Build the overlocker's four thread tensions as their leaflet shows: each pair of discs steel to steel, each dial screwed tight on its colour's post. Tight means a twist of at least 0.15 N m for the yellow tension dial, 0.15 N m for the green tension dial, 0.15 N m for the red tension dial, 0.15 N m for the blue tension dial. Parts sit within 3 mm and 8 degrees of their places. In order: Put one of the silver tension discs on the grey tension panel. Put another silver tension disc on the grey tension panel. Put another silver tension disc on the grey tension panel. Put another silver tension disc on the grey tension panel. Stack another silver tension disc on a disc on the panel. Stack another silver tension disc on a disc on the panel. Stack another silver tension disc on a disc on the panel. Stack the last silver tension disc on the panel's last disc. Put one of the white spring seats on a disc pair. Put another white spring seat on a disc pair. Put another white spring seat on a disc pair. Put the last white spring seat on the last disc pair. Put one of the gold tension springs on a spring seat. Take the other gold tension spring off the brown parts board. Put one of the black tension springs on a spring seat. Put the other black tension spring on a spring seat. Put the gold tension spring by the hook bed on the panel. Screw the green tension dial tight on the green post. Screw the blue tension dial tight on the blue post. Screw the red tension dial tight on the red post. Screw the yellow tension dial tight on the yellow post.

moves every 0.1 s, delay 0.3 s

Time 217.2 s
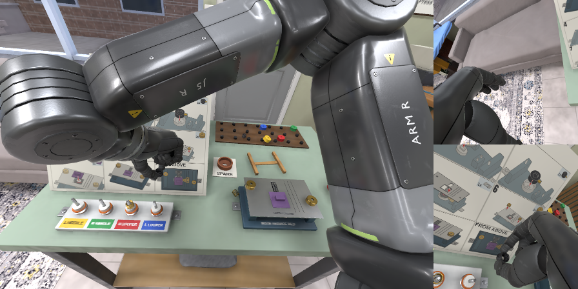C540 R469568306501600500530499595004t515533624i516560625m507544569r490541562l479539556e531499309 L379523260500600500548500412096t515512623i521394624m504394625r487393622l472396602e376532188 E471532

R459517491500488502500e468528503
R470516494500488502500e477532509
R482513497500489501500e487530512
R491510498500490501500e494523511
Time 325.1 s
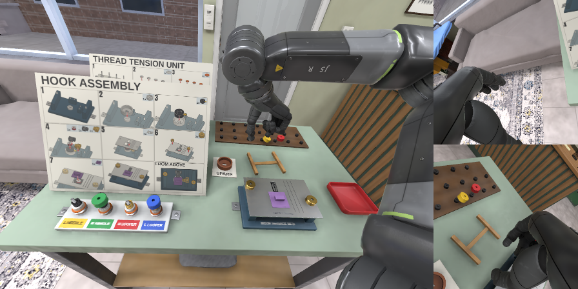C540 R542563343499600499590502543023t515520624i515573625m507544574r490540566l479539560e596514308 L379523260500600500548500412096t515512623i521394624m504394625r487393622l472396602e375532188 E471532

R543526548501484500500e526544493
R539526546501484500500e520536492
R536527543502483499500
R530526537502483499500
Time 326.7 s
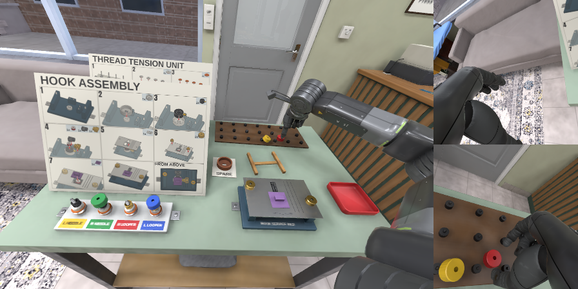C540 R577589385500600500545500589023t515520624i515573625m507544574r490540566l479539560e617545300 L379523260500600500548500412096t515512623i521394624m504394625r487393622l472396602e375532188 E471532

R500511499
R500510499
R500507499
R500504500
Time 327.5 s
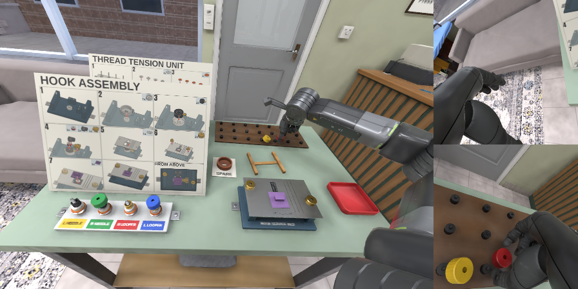C540 R577595385500600500545500589023t515520624i515573625m507544574r490540566l479539560e616546301 L379523260500600500548500412096t515512623i521394624m504394625r487393622l472396602e375532187 E471532

hold
hold
R499499499
hold
R499498499
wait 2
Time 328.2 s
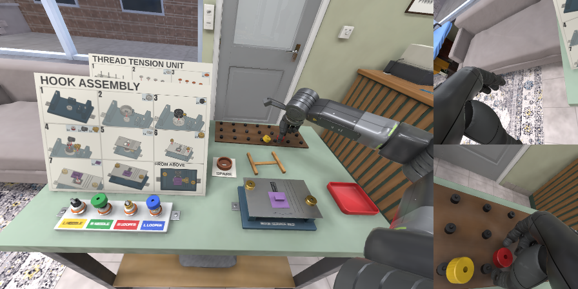C540 R576596385500600500545500589023t515520624i515573625m507544574r490540566l479539560e616546301 L379523260500600500548500412096t515512623i521394624m504394625r487393622l472396602e375532187 E471532

R500499499
Rt501504500i500497500
Ri500496500
Rt501505500
Rt500504500i500496500
Rt500504500i500496500
Rt500504500
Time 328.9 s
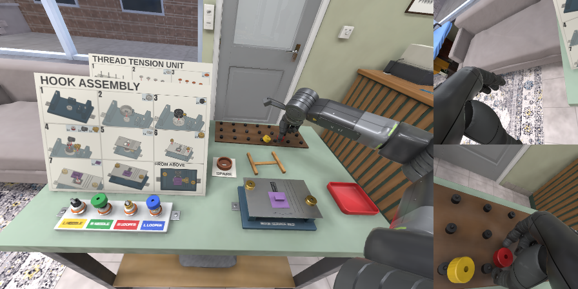C540 R576595385500600500545500589019t515523624i515570625m507544574r490540566l479539560e616546301 L379523260500600500548500412096t515512623i521394624m504394625r487393622l472396602e375532188 E471532

Rt500504500i500496500
Rt500502500i500498500
Rt500505499i500495499m500500497r500500498l500500498
Rr500500497
R500498499t501507498i501493498m500500497l500500497
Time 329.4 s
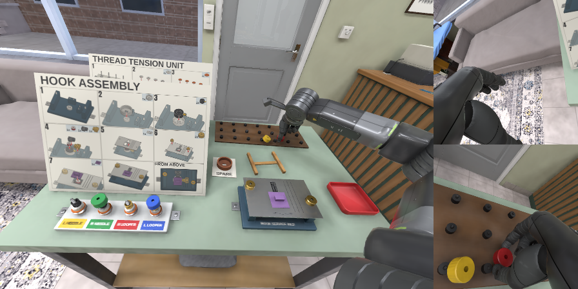C540 R576595385500600500545500589013t515527625i515567626m507544574r490540566l479539560e616546301 L379523260500600500548500412096t515512623i521394624m504394625r487393622l472396602e375532188 E471532

R500494499m500500497r500500497
R498487498501499500500t500507498i501493498m500500497r500500497l501501498
R494479495501496500500m500500497l501501498
R487473489500493500500m500500497r500500497l500501498
R477470480500492500500i501493499m500500497r500501498l500500498
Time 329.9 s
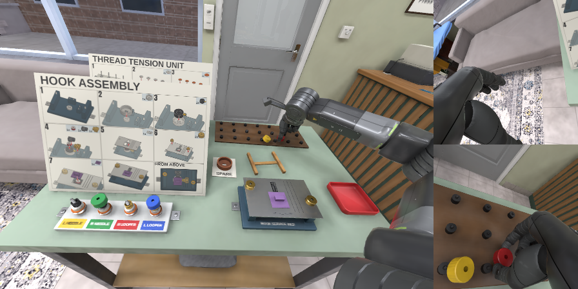C540 R576594385500600500545500589012t515528624i516566625m507544570r490540562l479539557e616546301 L379523260500600500548500412096t515512623i521394624m504394625r487393622l472396602e375532187 E471532

R468470472500492500500t501508499m500500497r500501498l500500498
R462469464500492500500i501492498m500501498l500501498
R460469459500491500500t501509498i501491498m500501498r499501498
R459470456499491500500
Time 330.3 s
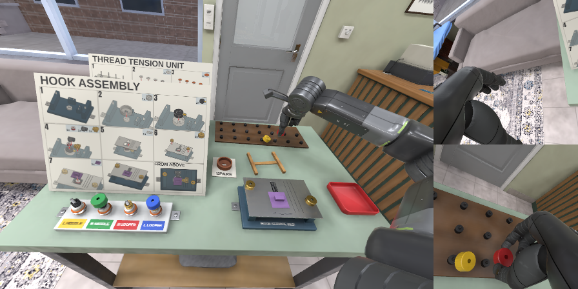C540 R569583379500600501536499593012t515528624i515567625m507544566r490541559l479540554e617545300 L379523260500600500548500412096t515512623i521394624m504394625r487393622l472396602e375532187 E471532

R459473454499491500500m500500498l500501499
R459476453499491500500r500501499l500501499e488479508
R459478452499492500500e488475508
R459481451499492500500e482472510
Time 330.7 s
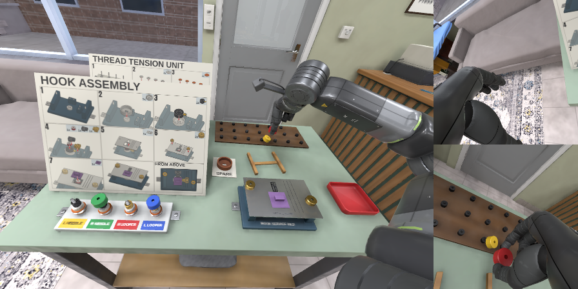C540 R552571362500600501523499597012t515528624i515567625m507545564r490542557l478541552e614540302 L379523260500600500548500412096t515512623i521394624m504394625r487393622l472396602e375532188 E471532

R457485452499491500500e478469511
R455488453499491500500e472465512
R453492453499491500500e465463513
R451496456499492501500e458464513
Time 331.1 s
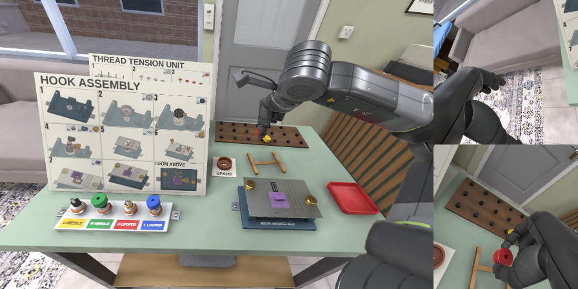C540 R537563344500600501513499599012t515528624i515567625m507545563r490543557l478542551e610532305 L379523260500600500548500412096t515512623i521394624m504394625r487393622l472396602e375532188 E471532

R448501458499492501500e450463512
R446505462499491500500e443465510
R444508466499491500500e437470509
R442512469499491501500e434478508
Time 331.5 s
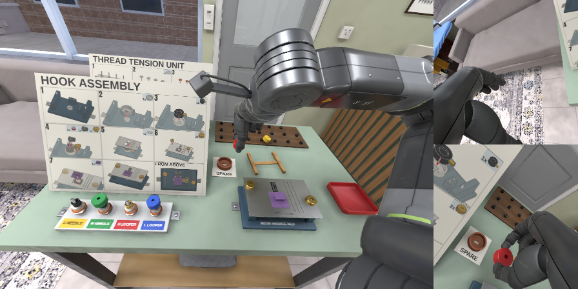C540 R514559323500600501498499600012t515528624i515567625m507545563r490543557l478542551e590513312 L379523260500600500548500412096t515512623i521394624m504394625r487393622l472396602e375532188 E471532

R441516473499491501500e432485505
R440519477499491501500e432493503
R443520481499492501500e436501501
R446521485499492501500e442506500
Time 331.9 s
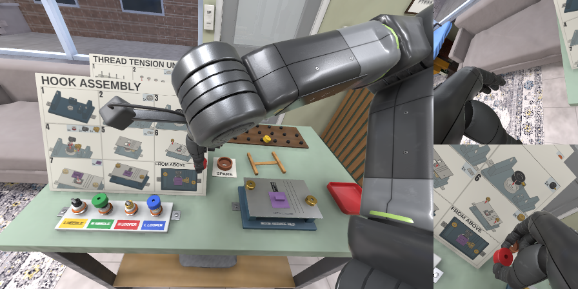C540 R490564309501600501485499599012t515528624i515567625m507545563r490543557l478542551e562502315 L379524260500600500548500412096t515512623i521394624m504394625r487393622l472396602e375532188 E471532

R454521489500491502500e453509499
R464518492500491502500
R474515495500491501500
R485512498500492501500
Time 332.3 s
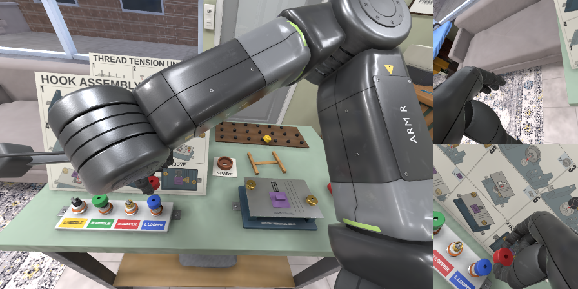C540 R469571302501600500475500597012t515528624i515567625m507545563r490543557l478542551e542503315 L379523260500600500548500412096t515512623i521394624m504394625r487393622l472396602e376532188 E471532

R494509499500494501500
hold
R501500500500499501500
hold
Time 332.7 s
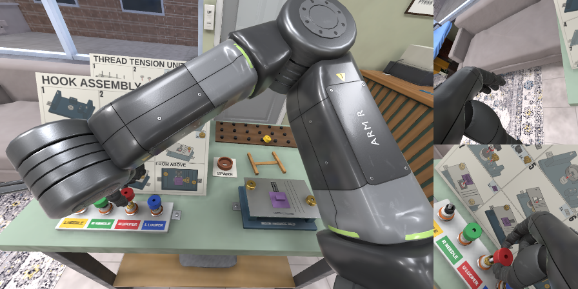C540 R457579300500600501462500592012t515528624i515567625m507545563r490543557l478542551e532507316 L379524260500600500548500412096t515512623i521394624m504394625r487393622l472396602e376532188 E471532

hold
hold
hold
R502499500
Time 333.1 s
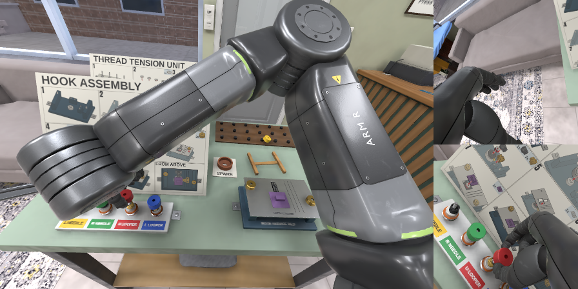C540 R456580300500600501460499592012t515528624i515567625m507545563r490543557l478542551e532508316 L379524260500600500548500412096t515512623i521394624m504394625r487393622l472396602e376532188 E471532

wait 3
R502500499
R502501498499500499500
R501502499
R501502499
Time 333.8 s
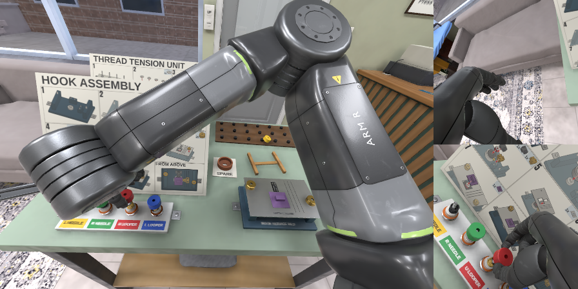C540 R456580300500600501460499592012t515528624i515567625m507545563r490543557l478542551e532508316 L379524260500600500548500412096t515512623i521394624m504394625r487393622l472396602e376532188 E471532

R501502500
R501502500
R501504499
R502506499
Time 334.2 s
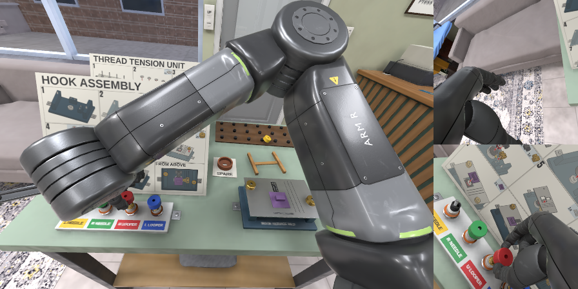C540 R457581300501600500460501592012t515528624i515567625m507545563r490543557l478542551e531508316 L379524260500600500548500412096t515512623i521394624m504394625r487393622l472396602e376532188 E471532

hold
hold
hold
Rt500506499i501493499
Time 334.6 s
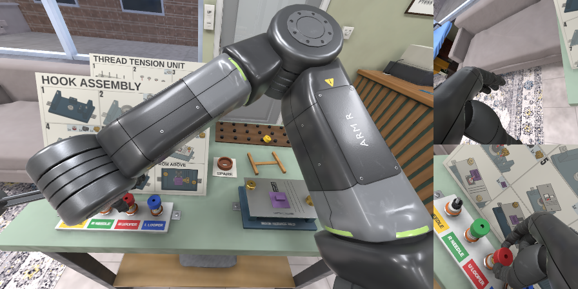C540 R457583300500600500460500592012t515529624i515567626m507545563r490543557l478542551e531509317 L379524260500600500548500412096t515512623i521394624m504394625r487393622l472396602e376532188 E471532

Rt500502500i500498500
R505501497t500499500i500501500
R508503494t500499500i500501500
R513503495t500497500i500501500
R516502496t500497500i500499499
R516501494t500494500i500499499m500500502r500499501l500499501
R513500490m500499506r500499504
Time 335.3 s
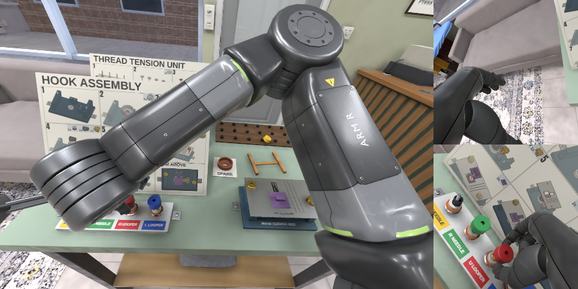C540 R459584299500600500460500592017t515527624i515574626m507545563r490543557l478542551e532509317 L379524260500600500548500412096t515512623i521394624m504394625r487393622l472396602e376532188 E471532

R509499486t500496500i501496499l500499503
R504499484i501494499m500500506r500499503l501498506
R497499483i502492499m499500506r500499506
R491499483t500499500r500499505l500500503
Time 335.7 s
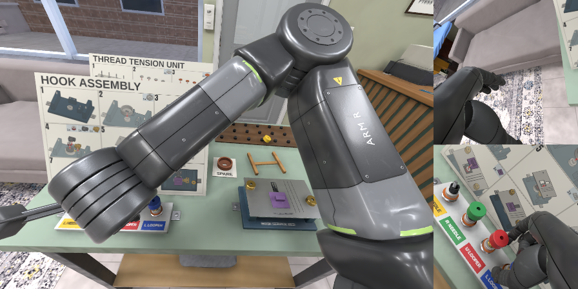C540 R464584295501600500461500592024t515522624i514578626m507544567r490541560l478541553e533508317 L379523260500600500548500412096t515512623i521394624m504394625r487393622l472396602e376532187 E471532

R484499488i503492499m500500503l500500502
R478500496i502496500m500500502r500500502
R482501505i501502501
R489502512i500505501e498503501
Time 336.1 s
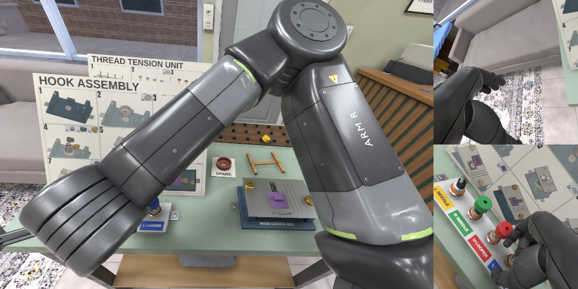C540 R461584290500600500461500592019t515521624i515568624m506543573r490540565l478540558e527507315 L379523260500600500548500412096t515512623i521394624m504394625r487393622l472396602e375532188 E471532

R496501516i499506501l501500501e504502503
R502499516i499507501
R507498514i498508501
R512499512i498508501
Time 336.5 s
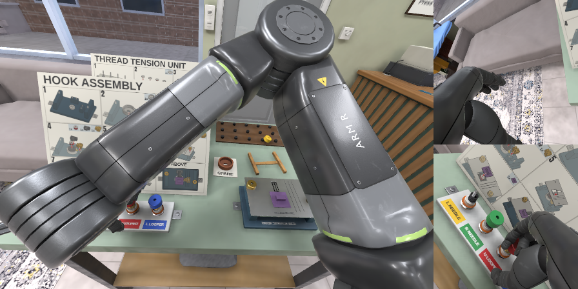C540 R456585294501600500460501592019t515521624i517567624m506543574r490540566l478539559e527508315 L379524260500600500548500412096t515512623i521394624m504394625r487393622l472396602e376532188 E471532

R516500507i498503500
R516499502i498500500
R514498496i499498500
R511498491i499497500
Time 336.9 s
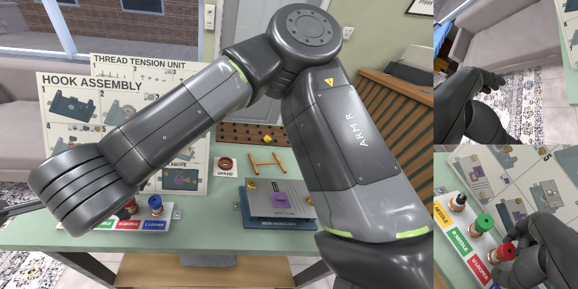C540 R459585298501600499460501592025t515521624i516577626m506543574r490540566l479539560e530509316 L379523260500600500548500412096t515512623i521394624m504394625r487393622l472396602e376532188 E471532

R507499487i500496500
R504500485i500495500
R498500483i502492500
R492499483i502491499
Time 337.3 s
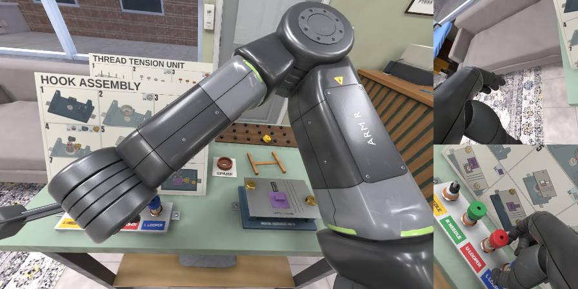C540 R463584296500600500460500592025t515521624i514579626m506543574r490540566l479539560e534508317 L379523260500600500548500412096t515512623i521394624m504394625r487393622l472396602e376532188 E471532

R484499487i503489499
R476500494i503491499
R479501505
R488502512i500504501
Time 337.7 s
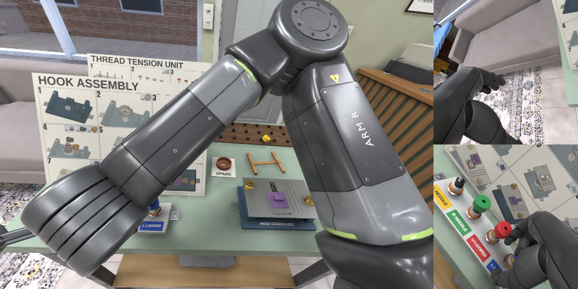C540 R463584290501600500462500593022t515521624i514573625m506543574r490540566l479539560e528507315 L379523260500600500548500412096t515512623i521394624m504394625r487393622l472396602e374532187 E471532

R496501516i499505501
R502499516i499506501
R507499514i499507501e510499503
R511499511i498506501
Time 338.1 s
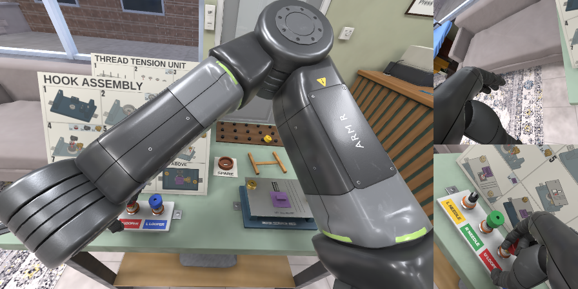C540 R456585294501600500460501592019t515521624i517567625m506543574r490540566l479539560e527509315 L379524260500600500548500412096t515512623i521394624m504394625r487393622l472396602e376532188 E471532

R515499506i498502500
R516499501
R515499496i499497499
R512499491
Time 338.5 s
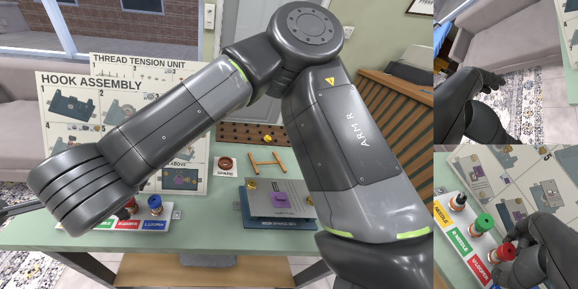C540 R458584298500600499460501592024t515521624i516577626m506543574r490540566l479539560e530509316 L379523260500600500548500412096t515512623i521394624m504394625r487393622l472396602e376532188 E471532

R508499487i500495499
R504499484
R498499483i501493500
R491499483i502492500
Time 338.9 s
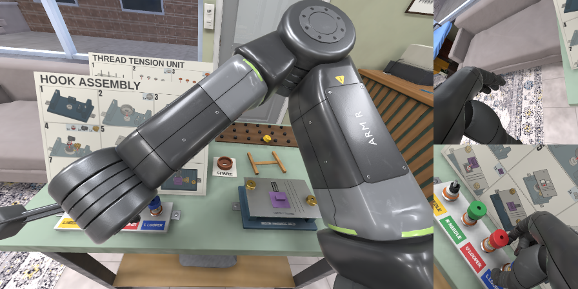C540 R464584295500600500460500592025t515521624i513578625m506543574r490540566l479539560e533508316 L379523260500600500548500412096t515512623i521394624m504394625r487393622l472396602e376532188 E471532

R483499489
R480501498
R484502507
R490502513i500505501
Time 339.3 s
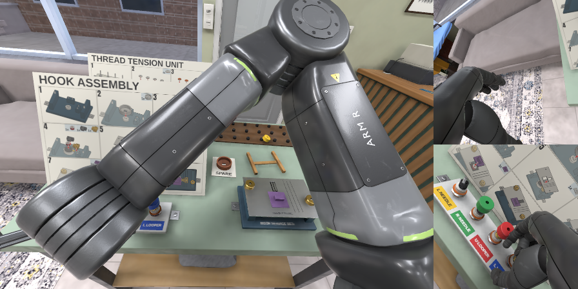C540 R461584290500600500461500592020t515521624i515568625m506543574r490540566l479539560e527507314 L379523260500600500548500412096t515512623i521394624m504394625r487393622l472396602e375532188 E471532

R496501516i500507501
R501500517i499509501
R507500515i498509501
R511500512i498508500
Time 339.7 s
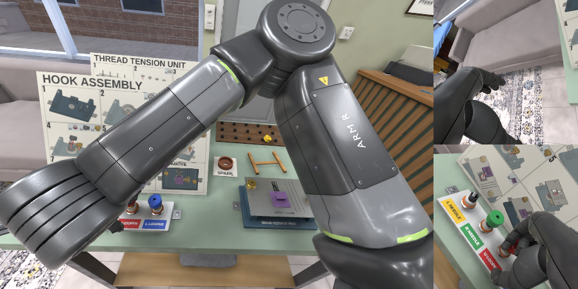C540 R456584293500600500460500592019t515521624i516566625m506543574r490540566l479539560e526508314 L379523260500600500548500412096t515512623i521394624m504394625r487393622l472396602e376532188 E471532

R510500507i498503500
Ri498500500
Ri499499500
Ri499498500
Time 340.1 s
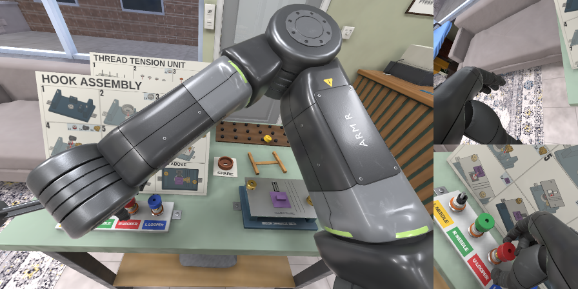C540 R458585298500600500460501592025t515521624i515577626m506543574r490540566l479539560e530509317 L379523260500600500548500412096t515512623i521394624m504394625r487393622l472396602e376532188 E471532

Ri500497499
Ri500496499
R505499500i501495499
R510499500
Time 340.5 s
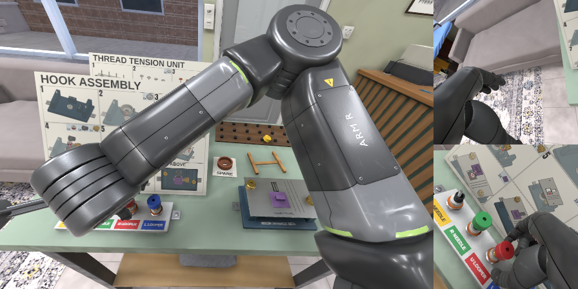C540 R458585298501600500460501592025t515521624i514577626m506543574r490540566l479539560e531509317 L379523260500600500548500412096t515512623i521394624m504394625r487393622l472396602e376532188 E471532

R514499497i501495500
R515499493i500494500
R511499489i500493500e500494496
R507499485i501492500
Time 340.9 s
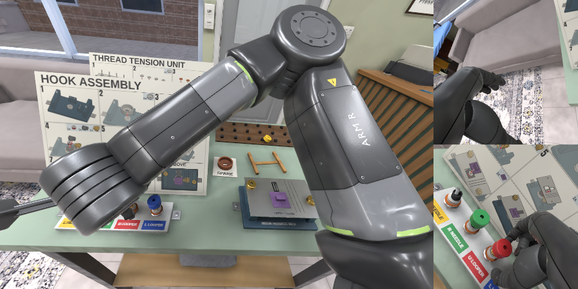C540 R461585298500600500460500592025t515521624i515577625m506543574r490540566l479539560e533509317 L379523260500600500548500412096t515512623i521394624m504394625r487393622l472396602e376532188 E471532

R501500482i501491499
R495499482i502491499
R487499486i502492499
R482500494
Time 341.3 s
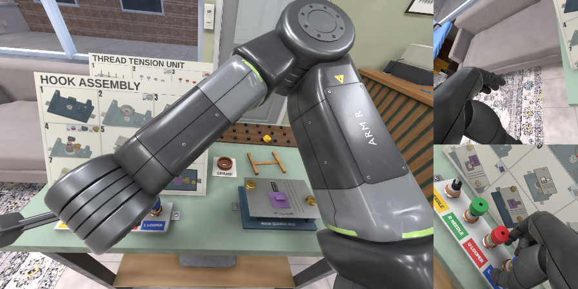C540 R464585294501600500461500592024t515521624i513577626m506543574r490540566l479539560e533507316 L379523260500600500548500412096t515512623i521394624m504394625r487393622l472396602e375532187 E471532

R483501502i501502501
R488502509i501505501
R494501514i500507501
R499500516i499508501
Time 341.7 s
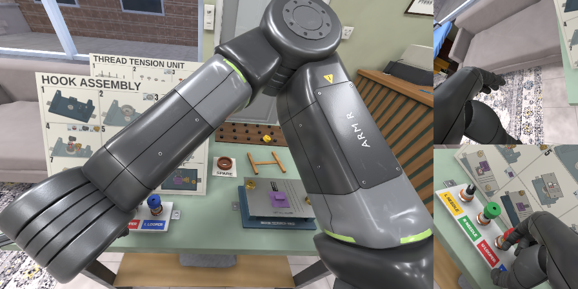C540 R459584290500600500461500592019t515521624i516565624m506543574r490540566l479539560e527507314 L379523260500600500548500412096t515512623i521394624m504394625r487393622l472396602e376532188 E471532

R504500515i498508501
R509500514i498509501
R515500511i498507501
R517500505i498502500
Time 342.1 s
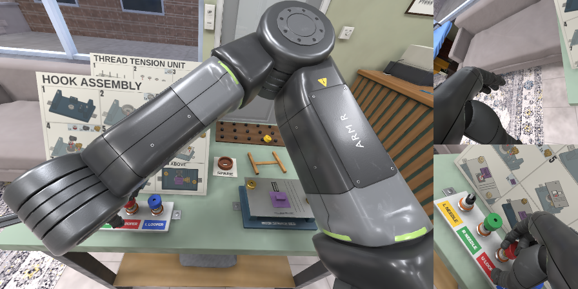C540 R456585295500600499460501591020t515521624i517568625m506543574r490540566l479539560e527509315 L379523260500600500548500412096t515512623i521394624m504394625r487393622l472396602e376532188 E471532

R515499498
R513499492i499497499
R509499489
R506499486i500495500
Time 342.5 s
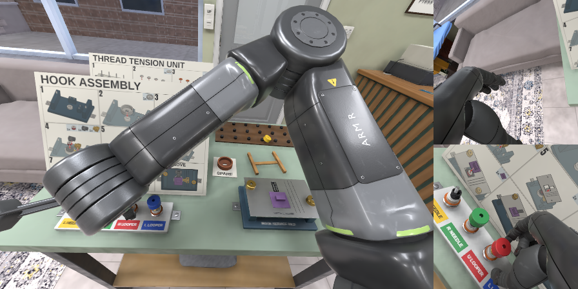C540 R461585298500600500460501592025t515521624i515578626m506543574r490540566l479539560e533509317 L379523260500600500548500412096t515512623i521394624m504394625r487393622l472396602e375532188 E471532

R502499484i501493500
R496499483i502491500e485495491
R488499485i503489499
R479499490i503489499
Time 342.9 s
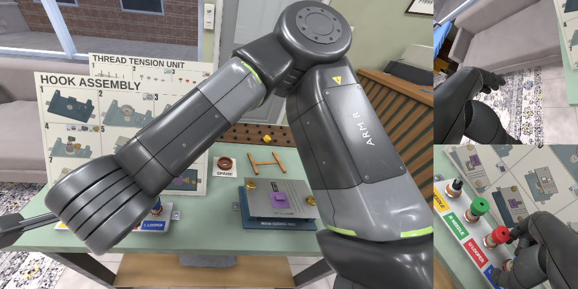C540 R464585293501600500461500592026t515521624i513580626m506543574r490540566l479539560e531508316 L379523260500600500548500412096t515512623i521394624m504394625r487393622l472396602e375532187 E471532

R475500498i502496499
R480502507i501502501
R488501514i500504501
R496499518i499504501
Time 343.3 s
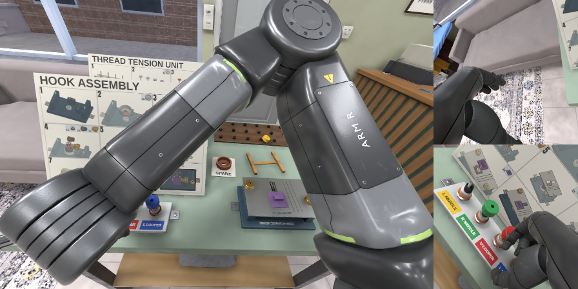C540 R458585290500600500461500592019t515521624i516566624m506543574r490540566l479539560e525507314 L379523260500600500548500412096t515512623i521394624m504394625r487393622l472396602e375532188 E471532

R504498518i499504500
R510499516i499503500
R510499511
R504496506
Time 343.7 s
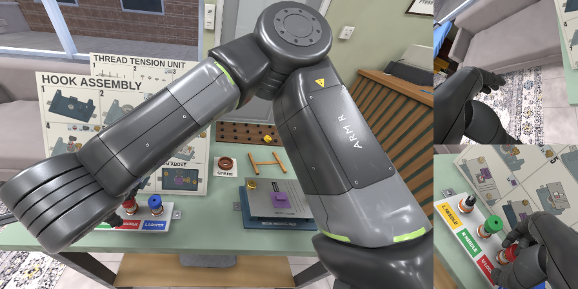C540 R455585296501600499460501592022t515521624i516571625m506543574r490540566l479539560e527509315 L379523260500600500548500412096t515512623i521394624m504394625r487393622l472396602e376532188 E471532

hold
R500497501
hold
hold
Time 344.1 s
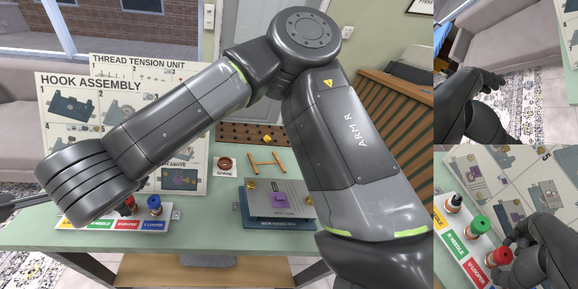C540 R457584300501600500460501592022t515521624i515573625m506543574r490540566l479539560e531510317 L379523260500600500548500412096t515512623i521394624m504394625r487393622l472396602e376532188 E471532

hold
Rt500505500i500496500
hold
Rt500505500i500496500
Rt500504500i500496500
Rt500504500i500496500
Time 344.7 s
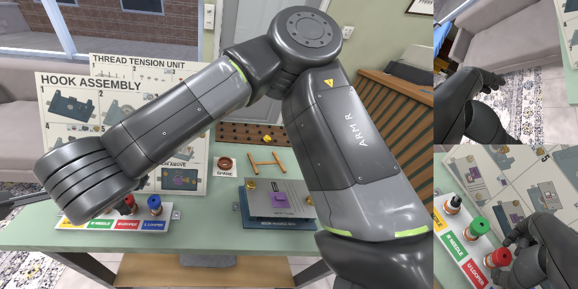C540 R457584300501600500460501592019t515523624i515571625m506543574r490540566l479539560e531510317 L379523260500600500548500412096t515512623i521394624m504394625r487393622l472396602e376532188 E471532

Rt500499500i500496500
Rt500504499i500496499
Rt501515496i502486496m500500498r500500498l500500498
Rt502526492i503477492m500500497r500500497
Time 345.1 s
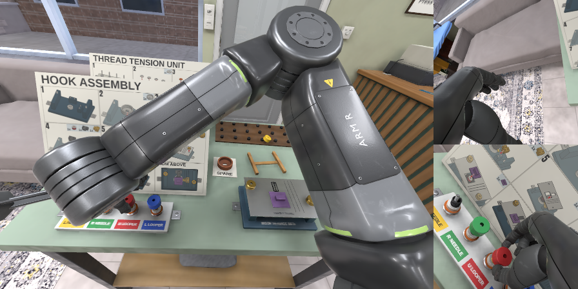C540 R457584300501600500460501592014t515526624i515567625m506543574r490540566l479539560e531510317 L379523260500600500548500412096t515512623i521394624m504394625r487393622l472396602e376532188 E471532

Rt503529490i504474490m500500497l501500497
R501499499500510500500m500500497r500500497
R502499500500529500500i505474490m500500497r500500497l501500498e474494486
R501499500500542500500i504474490m500500497l500500498
R501499500501547500500m500500497r500500497l500500498
R501499500501547500500t506528490m500500497l500500498
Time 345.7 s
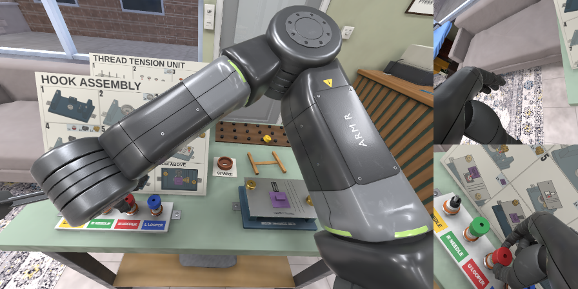C540 R457584300501600499465501594011t515528624i515566625m506544571r490540563l479540557e529509316 L379523260500600500548500412096t515512623i521394624m504394625r487393622l472396602e376532188 E471532

R502499499500547500500t507526491i503477491m500500497r500500497l500501498e471523497
R502499499500546500500t506524492i504479493m500500497r500501497l500501498e475541509
R502499499500547500500t505520494i503482494m500500497l500501498e480536507
R502499499500547500500t505522493i502479493m500501498l500501498
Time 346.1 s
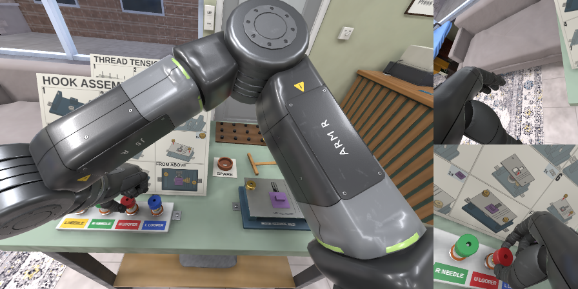C540 R457585301500600500530500595011t513528624i515565625m506544567r490540560l479540554e515509310 L379524260500600500548500412096t515512623i521394624m504394625r487393622l472396602e376532188 E471532

R502499499500547500500t506525491i502476491r499501499e488505493
R502499499500547500500t507528490i503474490m500501499l500501499
R501499498500547500500r500501499
R501499498500537500500t509528490r500502499
